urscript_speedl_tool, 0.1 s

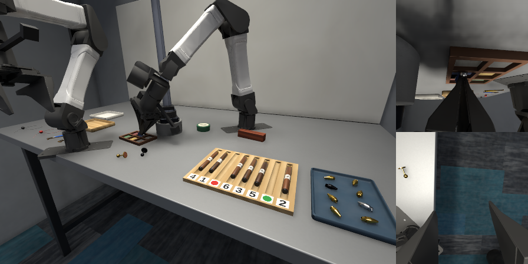R -343 72 375, 26 94 -23, -25 -17 -95, 75. L -204 218 625, -60 75 27, -57 -16 -81, 2. Camera 238, -1 33 94, 100 2 0

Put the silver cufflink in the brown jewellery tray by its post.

speedl(in_tool([0.000, 0.000, 0.000, 0.00, 0.00, 0.00]), a=5) # right
rq_move(0) # right
speedl(in_tool([0.000, 0.000, 0.000, 0.00, 0.00, 0.00]), a=5) # left
rq_move(197) # left
